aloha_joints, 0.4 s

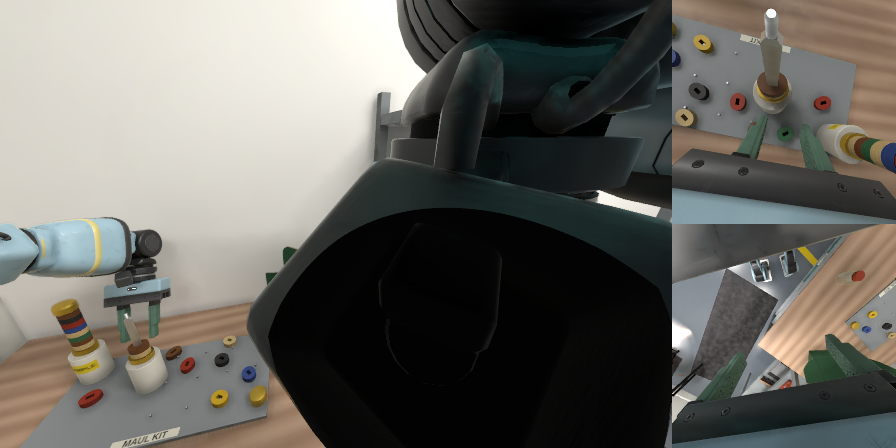R joints 144 9 -68 102 -55 107 -75, 299 13 373, 0 0 -100, 0 100 0, 110. L joints -27 121 15 59 136 -93 13, 407 604 104, -37 -26 -89, -57 82 -1, 45. Torso joints 415. Base. Camera 197 33 523, 88 34 -34, 36 -93 0
[-0.476, 2.105, 0.270, 1.032, 2.379, -1.629, 0.221, 0.41, 2.521, 0.148, -1.185, 1.786, -0.964, 1.860, -1.314, 1.00, 0.415, 0.000, 0.000, 0.000]

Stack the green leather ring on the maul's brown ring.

[-0.629, 2.108, 0.317, 0.985, 2.348, -1.517, 0.066, 0.41, 2.521, 0.149, -1.185, 1.786, -0.963, 1.860, -1.314, 1.00, 0.415, 0.000, 0.000, 0.000]
